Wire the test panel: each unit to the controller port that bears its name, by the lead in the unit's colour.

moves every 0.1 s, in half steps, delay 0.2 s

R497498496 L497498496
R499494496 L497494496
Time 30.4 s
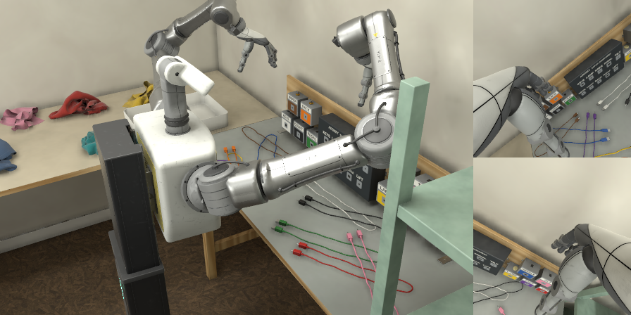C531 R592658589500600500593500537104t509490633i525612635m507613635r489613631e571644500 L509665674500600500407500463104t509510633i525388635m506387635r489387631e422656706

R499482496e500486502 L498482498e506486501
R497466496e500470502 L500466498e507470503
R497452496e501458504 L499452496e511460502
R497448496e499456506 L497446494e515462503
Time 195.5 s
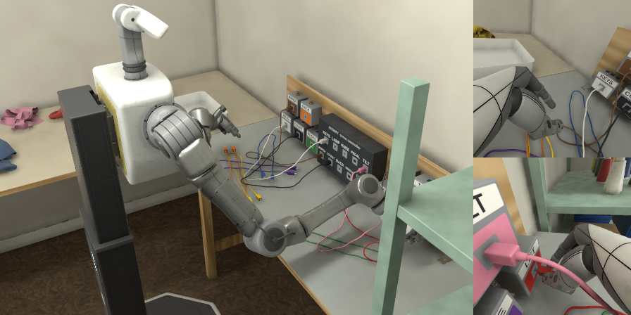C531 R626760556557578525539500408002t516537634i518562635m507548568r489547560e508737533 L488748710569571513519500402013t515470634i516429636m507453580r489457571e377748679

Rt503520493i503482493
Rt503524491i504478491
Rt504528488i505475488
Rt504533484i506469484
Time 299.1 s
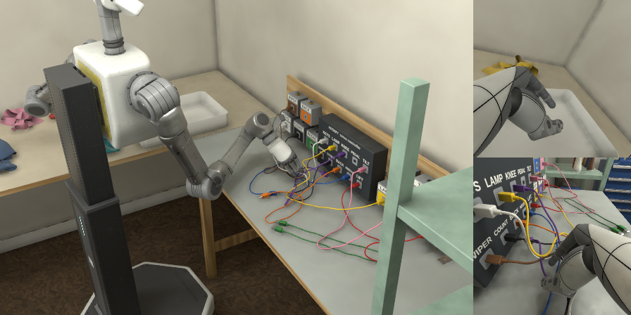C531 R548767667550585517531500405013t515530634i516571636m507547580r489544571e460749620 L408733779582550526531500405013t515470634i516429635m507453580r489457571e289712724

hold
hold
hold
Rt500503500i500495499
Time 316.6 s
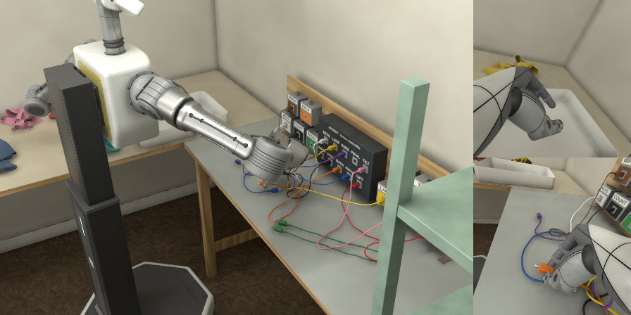C531 R513768648459591502508501600002t516538634i517563635m507548568r489546560e510683548 L408733779582550527531500405013t515470634i516429635m507453580r489457571e289711724

R497500507504536509500
R495500505504536509500
R495502505504536509500
R493502507506534509500
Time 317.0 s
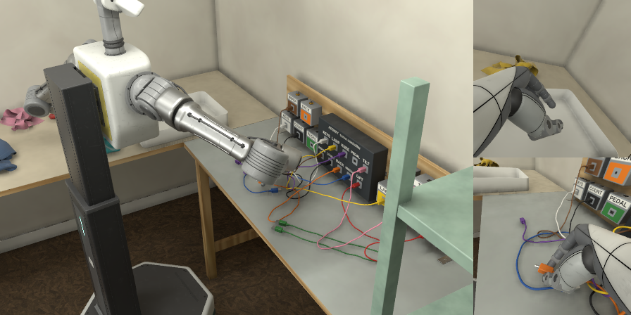C531 R513768650455588515534501594002t516538634i517563635m507549568r489546560e508683544 L408733779582550527531500405013t515470634i516429635m507453580r489457571e289712724

R493504507508534509500
R493504505508536509500
R493506505507536507500
R493508505507536507500
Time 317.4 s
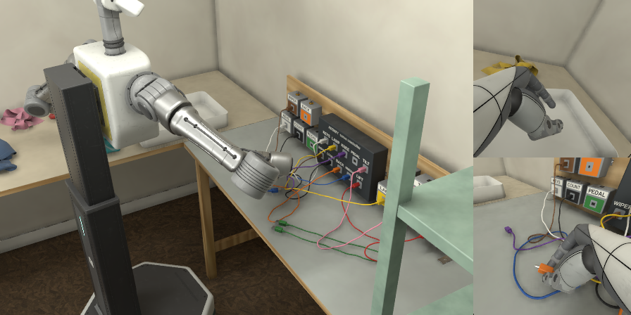C531 R512768653454584530556501583002t516538634i517563635m507549568r489546560e498693538 L408733779582550526531500405013t515470634i516429635m507453580r489457571e289712724

R493510505507536507500
R494512503507536505500
R494512503507532505500
R494512503507528505500
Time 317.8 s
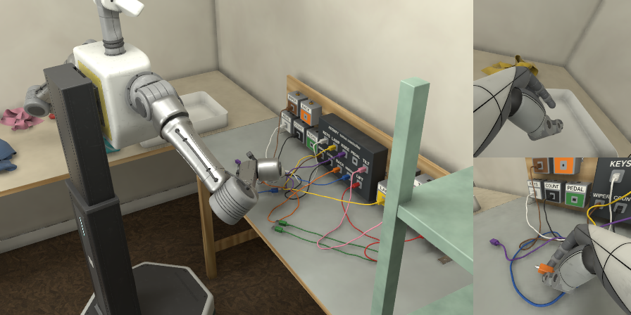C531 R511770654460580546576500566002t516538634i517563635m507549568r489546560e482710534 L408733779582550526531500405013t515470634i516429635m507453580r489457571e289712725

R494514503505522503500
R496518501502514502500
R496520501
hold
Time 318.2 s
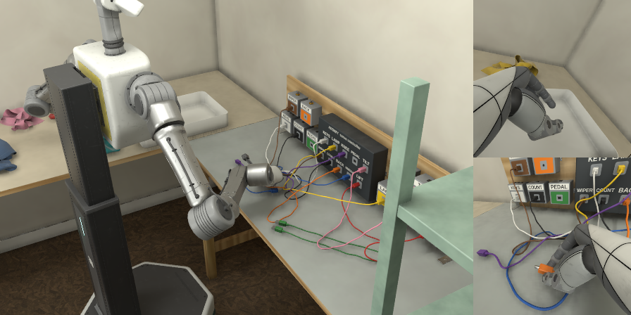C531 R510773655466577554585501553002t516538634i517563635m507549568r489546560e469721536 L408733779582550527531500405013t515470634i516429635m507453580r489457571e289712725

hold
R500500500500502500500
hold
hold
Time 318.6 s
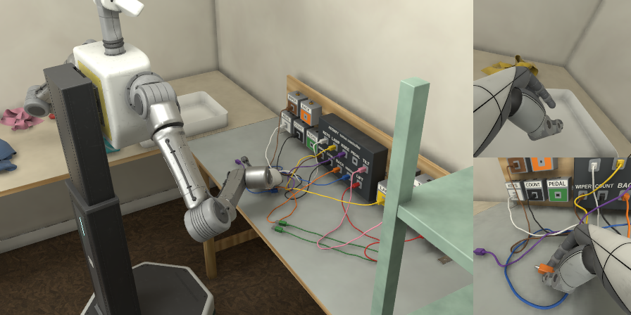C531 R510775656466577555585500552002t516538634i517563635m507549568r489546560e467723536 L408733779582550527531500405013t515470634i516429635m507453580r489457571e289712725

Rt501509497i501491497r500501500
Rt500504499i500496499
Rt500499500i500501500r500499500
Rr500499500
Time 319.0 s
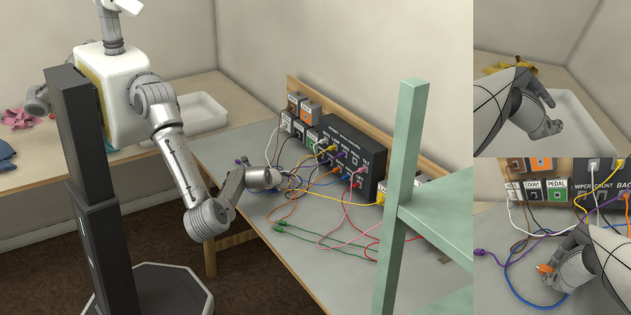C531 R510775656467577555586500552003t516537634i517563635m507549568r489547560e467723536 L408733779582550527531500405013t515470634i516429635m507453580r489457571e289712725

Rt500499500
Rt500499500i500501500
Rt500498500i500502500
Rt499494500i499506500m500500502r500499502
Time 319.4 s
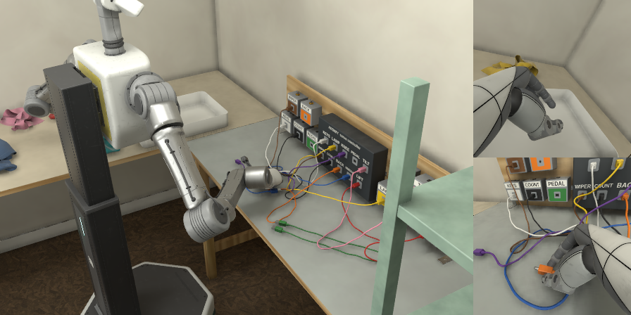C531 R510775656466577555586501552005t516536634i517565635m507549568r489546560e467723536 L408733779582550527531500405013t515470634i516429635m507453580r489457571e289712725

Rt499494500m500499505r500499506
Rt499494500m500497506r500499506
R498500498m499499507r500499506
Rr500499505
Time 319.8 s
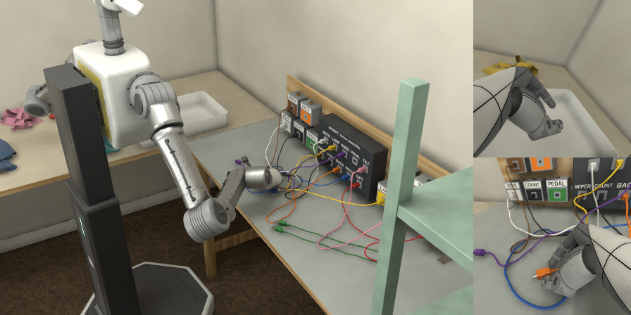C531 R510775656466577555586501552012t515531634i516571636m507547572r489544565e467723536 L408733779582550527531500405013t515470634i516429635m507453580r489457571e289712725

Rm500501505r500499504
Rm500500502
Rm500500502
R500500500500498500500m500500502
R500498502500486500500
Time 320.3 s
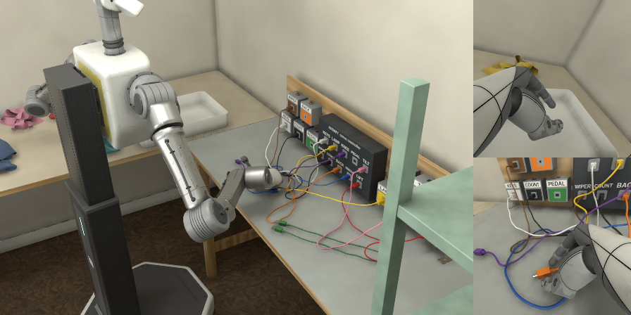C531 R510775656466577555586501552013t515530634i516571636m507547578r489543571e467723536 L408733779582550527531500405013t515470634i516429635m507453580r489457571e289712725

R501496504500472498500
R501496504500464500500t500499501
R503496504500462500500t500501501r500500501
R503498504500460500500t500502500
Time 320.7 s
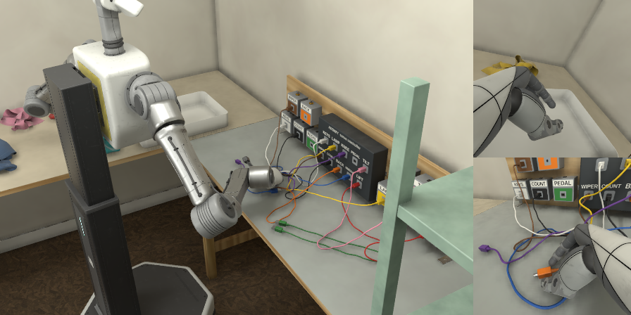C531 R510774656460577550578500563014t515529634i516571636m507547580r489543571e481713536 L407733779582550527531500405013t515470634i516429635m507453580r489457571e289712725

R503500504500460500500
R502500502500464500500e617384567
R508504497498470498500t500501500
R504502499500476498500e553450549
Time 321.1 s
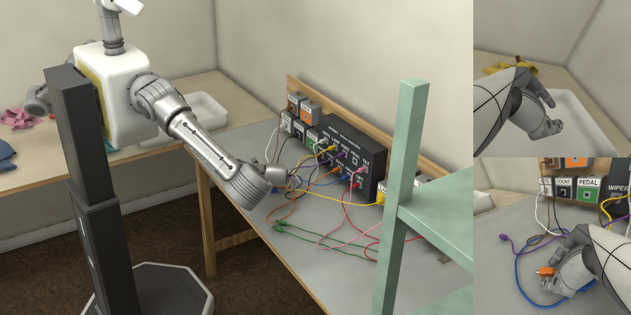C531 R510775657447577537557500582013t515530634i516571636m507547580r489543572e506690546 L408733779582550527531500405013t515470634i516429635m507453580r489457571e289712724

R500500500500486500500
hold
hold
Rt500498500
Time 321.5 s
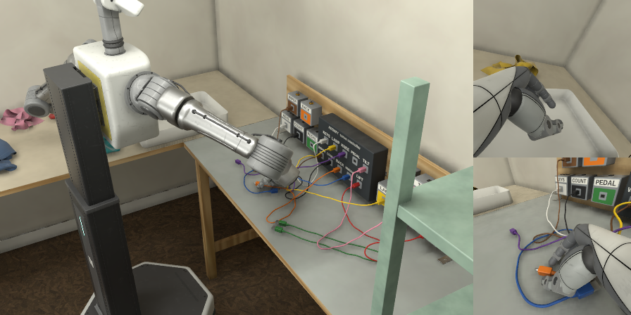C531 R510775657443577530546500589011t516532634i516571636m507547580r489543572e513684551 L408733779582550526531500405013t515470634i516429635m507453580r489457571e289712725

Rt500501500i500497500
Rt500503500i500494500
hold
Rt501504500i501494500
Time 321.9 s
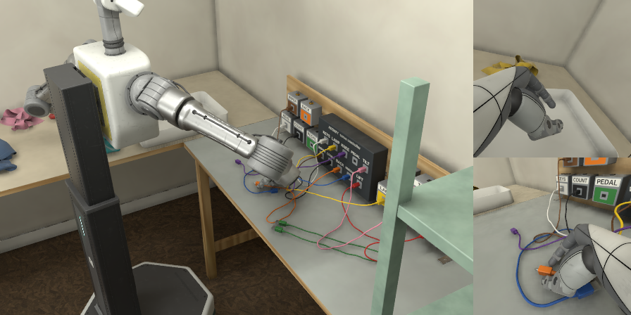C531 R510775657443577529546500589009t516533634i516568636m507547580r489543572e513684551 L408733779582550527531500405013t515470634i516429635m507453580r489457571e289712724

Rt501504500i501494500
Ri501494500
Rt500503499i500495498
Rt502518494i503481492m500500498r500501498
